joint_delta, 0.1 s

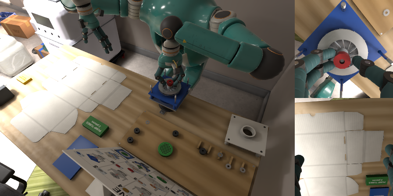R joints 116 77 -43 114 112 -115 -19, 439 -220 957, 0 0 -100, 0 100 0, 126, tips 0 -75 146, 12 74 147, -12 74 147. L joints 117 70 -56 123 107 -103 -143, 417 148 883, 0 0 -100, 69 -72 0, 27, tips 0 22 145, 12 -22 147, -12 -22 146. Torso joints 294. Base. Camera 882 392 1406, -51 -40 -77, -55 83 -7

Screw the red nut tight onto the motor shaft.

R502499500499501499500500 L516509480501506512760506t500503501i500495500m500498500 B500500500
